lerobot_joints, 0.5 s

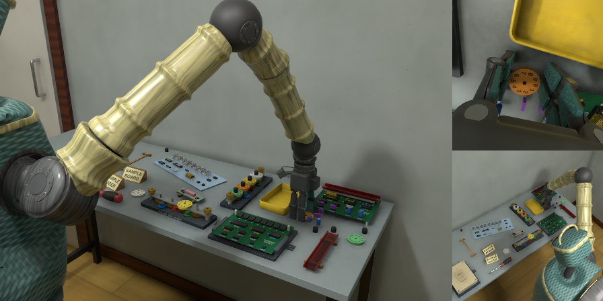R joints 141 29 -15 99 -21 -36 -96, 682 -576 20, 1 -1 -100, 99 -14 1, 47. Torso joints 546. Base. Camera -483 -908 715, 82 43 -38, 46 -89 0
{"j1.pos": 140.8, "j2.pos": 29.3, "j3.pos": -15.1, "j4.pos": 99.1, "j5.pos": -20.6, "j6.pos": -35.5, "j7.pos": -95.7, "grip.pos": 42, "t1.pos": 545.7, "forward.pos": 0.0, "left.pos": 0.0, "turn_left.pos": 0.0}

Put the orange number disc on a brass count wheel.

{"j1.pos": 142.8, "j2.pos": 28.6, "j3.pos": -15.3, "j4.pos": 99.7, "j5.pos": -20.5, "j6.pos": -37.0, "j7.pos": -95.4, "grip.pos": 35, "t1.pos": 545.7, "forward.pos": -0.1, "left.pos": 0.0, "turn_left.pos": 0.0}
